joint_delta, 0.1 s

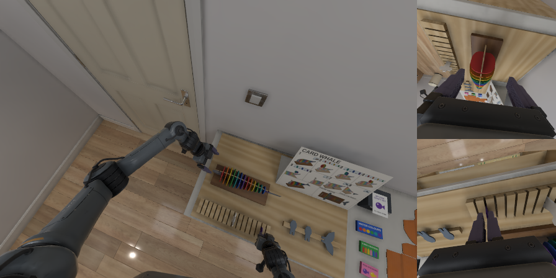R joints -45 25 -19 101 10 -39 37, 125 -281 82, 25 -6 -97, 23 97 0, 11. L joints 38 18 -57 66 -68 -15 8, 440 18 219, -14 -51 -85, 97 -26 -1, 94. Torso joints 772. Base. Camera 218 8 1041, 39 5 -92, 13 -99 0

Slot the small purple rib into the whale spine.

R519489495463497518499500 B500500500
